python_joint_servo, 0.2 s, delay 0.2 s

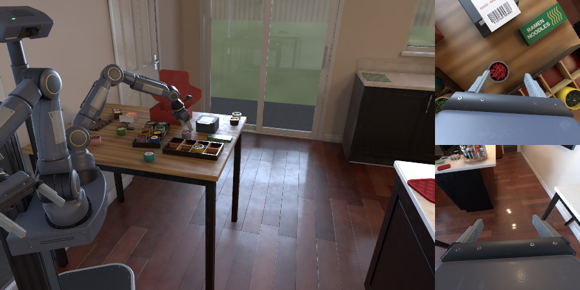R joints 91 -28 -29 120 60 76 72, 93 -512 278, 74 -46 -50, -53 -85 0, 110. L joints 22 35 5 73 -29 46 15, 605 443 85, 36 14 -92, 36 -93 0, 76. Torso joints 504. Base. Camera 337 -1205 758, 24 87 -43, 97 -26 2
right.servo_j([1.588, -0.484, -0.503, 2.090, 1.041, 1.323, 1.251])
right.gripper.move(0.110)
left.servo_j([0.378, 0.610, 0.083, 1.269, -0.513, 0.798, 0.255])
left.gripper.move(0.076)
torso.move(0.504)
base.move(0.000, 0.000, 0.000)

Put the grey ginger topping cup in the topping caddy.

left.servo_j([0.433, 0.633, 0.091, 1.236, -0.492, 0.787, 0.192])
